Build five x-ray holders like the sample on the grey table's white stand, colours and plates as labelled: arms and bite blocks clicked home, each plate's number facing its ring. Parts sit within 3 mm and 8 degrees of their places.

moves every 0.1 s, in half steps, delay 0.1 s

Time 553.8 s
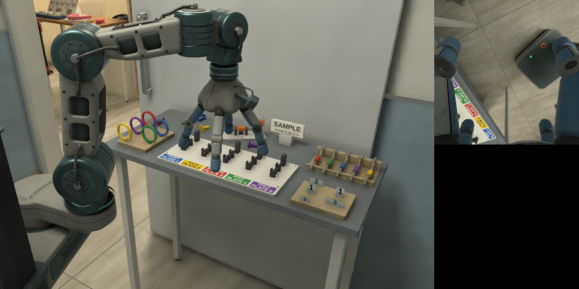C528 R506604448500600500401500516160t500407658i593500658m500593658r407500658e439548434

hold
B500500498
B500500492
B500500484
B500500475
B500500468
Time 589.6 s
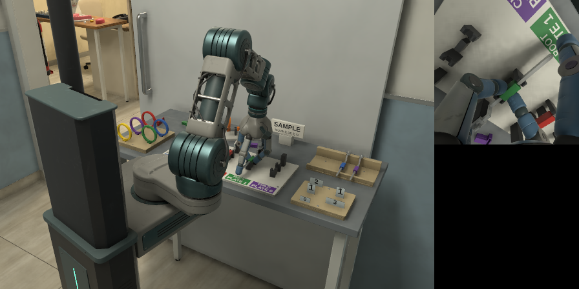C528 R533662537496600504414495550009t500487656i598500656m500515657r402500656e509557480

R503472501
R513460498
R529454497t500498500i512500493m500501500r488500493
R555460496497500499500t500497501i518500489m500502500r482500489
R579472495t500496501i518500488r482500488
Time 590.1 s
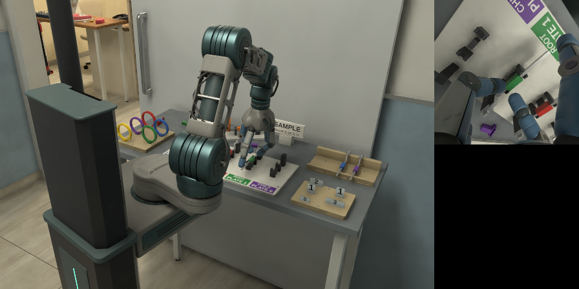C528 R536654537497600504414495550013t500485656i600500655m500517657r401500655e508556478

R595486494i514500490r486500490
R605494492499500498500t500498501i510500492m500501501r489500491
R610504491i507500494e555530521
R610508491498500497500r495500496e556538523
R609510490
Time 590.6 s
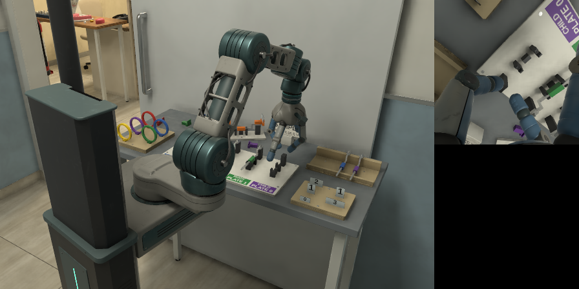C528 R561650535497600502414496550020t500481657i621500640m500519657r379500640e520560481

R608512492i501500499
R611514493i501500499
R610512491499502496500
R608512492
R606512494499500496500
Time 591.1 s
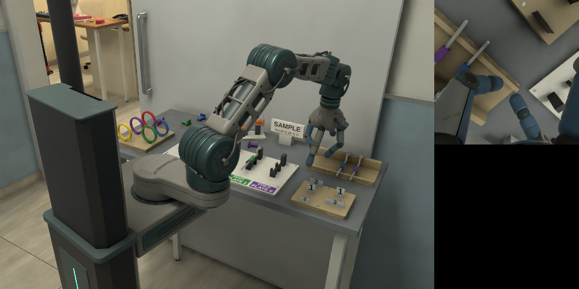C528 R591653532498600501414497551020t500480658i624500638m500519658r376500638e538570488

R604512493
R593510495498500497500
R568508498
R543506500
R521502498
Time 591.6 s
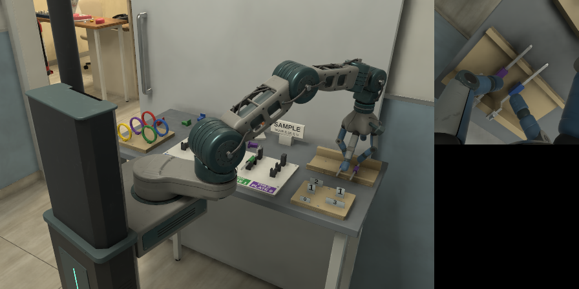C528 R616655531499600500414499550020t500480658i624500638m500519658r376500638e554582495

hold
hold
hold
R500508500
R501518502
